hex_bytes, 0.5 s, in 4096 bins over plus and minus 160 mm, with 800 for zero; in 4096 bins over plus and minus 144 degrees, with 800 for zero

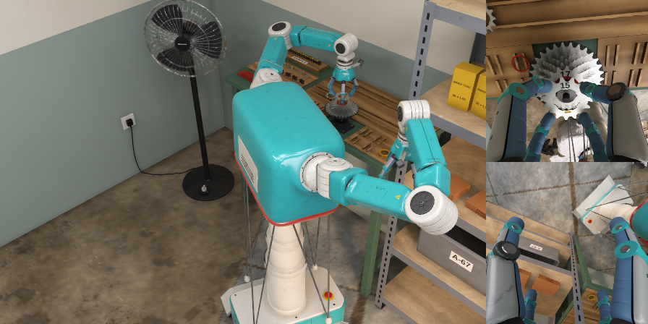R 395 1003 1113, 0 100 0, -31 0 95, 126, tips 0 -73 123, 72 0 123, 0 72 123, -72 0 123. L 320 1112 1724, 0 100 0, 99 0 -17, 49, tips 0 30 123, 33 0 123, 0 -33 123, -32 0 123. Base. Camera 1263, -4 64 77, 100 7 0

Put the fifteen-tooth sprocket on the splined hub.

8008008008008008000008008008008008008008008008008008008008077FD85A7FD800800B9A800800800800800800800800800800800800800800800
